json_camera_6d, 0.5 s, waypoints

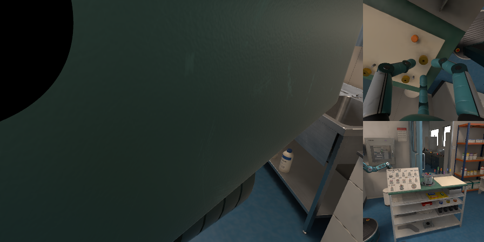R -341 243 822, -5 90 43, -3 43 -90, 40, tips 0 -28 152, 25 14 153, -24 14 152. Base. Camera 655, 5 -90 -43
{"arm": {"position": [-0.341, 0.243, 0.822], "rotation": [0.998, 0.060, -0.005, -0.030, 0.428, -0.903], "gripper": 0.040, "thumb": [0.000, -0.028, 0.152], "index": [0.025, 0.014, 0.153], "middle": [-0.024, 0.014, 0.152]}, "base": [0.000, 0.000, 0.000]}

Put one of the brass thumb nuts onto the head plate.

{"arm": {"position": [-0.344, 0.281, 0.840], "rotation": [0.998, 0.060, -0.005, -0.030, 0.428, -0.903], "gripper": 0.040, "thumb": [0.000, -0.028, 0.152], "index": [0.024, 0.014, 0.153], "middle": [-0.025, 0.014, 0.152]}, "base": [0.000, 0.000, 0.000]}
